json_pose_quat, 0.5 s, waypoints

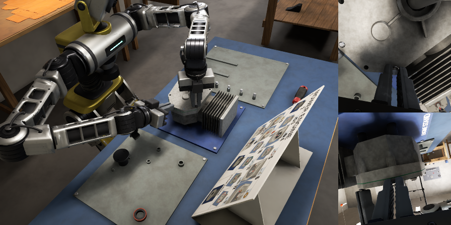R 378 -89 934, 18 91 -37, -98 20 0, 5. L 460 -44 948, 0 0 -100, 83 55 0, 9. Base. Camera 770 -687 1577, -40 61 -68, 87 49 -7
{"right": {"position": [0.378, -0.089, 0.934], "rotation": [0.433, -0.526, 0.641, 0.354], "gripper": 0.005}, "left": {"position": [0.460, -0.044, 0.948], "rotation": [0.001, -0.472, -0.882, -0.001], "gripper": 0.009}, "base": [0.000, 0.000, 0.000]}

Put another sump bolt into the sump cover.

{"right": {"position": [0.377, -0.086, 0.933], "rotation": [0.431, -0.527, 0.640, 0.356], "gripper": 0.007}, "left": {"position": [0.461, -0.044, 0.948], "rotation": [0.000, -0.465, -0.885, 0.001], "gripper": 0.024}}
